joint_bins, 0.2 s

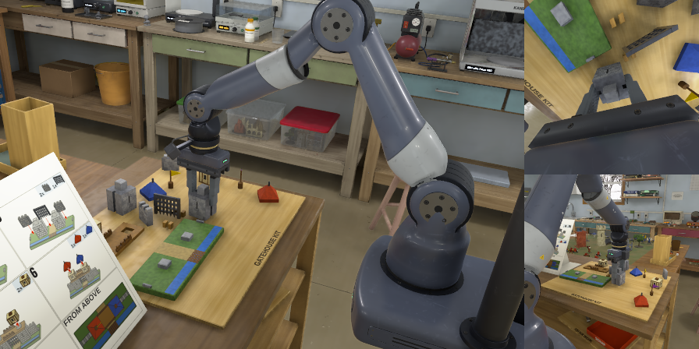R joints 1 43 78 0 58 -84, 559 -12 61, 0 0 -100, 99 -13 0, 47. Torso joints 487. Base. Camera 119 879 622, 29 -85 -45, -93 -35 7

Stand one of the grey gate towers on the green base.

124 122 125 128 138 142 95 128 128 128 128
